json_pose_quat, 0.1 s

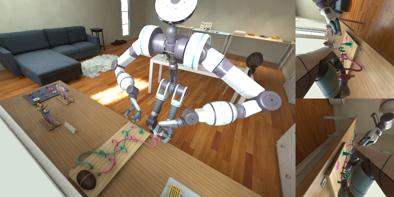R 460 -80 63, 86 0 -52, 1 100 1, 18, tips 24 31 133, 25 85 135, 9 54 93. L 509 206 95, 74 1 -67, -1 100 0, 3, tips 23 -39 134, 27 -71 136, 9 -55 82. Base. Camera 1014 422 813, -69 -43 -59, -57 82 5
{"right": {"position": [0.460, -0.080, 0.063], "rotation": [0.492, 0.008, 0.871, 0.002], "gripper": 0.018, "thumb": [0.024, 0.031, 0.133], "index": [0.025, 0.085, 0.135], "middle": [0.009, 0.054, 0.093]}, "left": {"position": [0.509, 0.206, 0.095], "rotation": [0.403, -0.006, 0.915, 0.001], "gripper": 0.003, "thumb": [0.023, -0.039, 0.134], "index": [0.027, -0.071, 0.136], "middle": [0.009, -0.055, 0.082]}, "base": [0.000, 0.000, 0.000]}

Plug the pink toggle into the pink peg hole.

{"right": {"position": [0.475, -0.130, 0.061], "rotation": [0.481, 0.006, 0.876, -0.002], "gripper": 0.019}, "left": {"position": [0.509, 0.158, 0.112], "rotation": [0.372, -0.007, 0.928, -0.001], "gripper": 0.000, "thumb": [0.024, -0.044, 0.132], "index": [0.028, -0.067, 0.134]}}
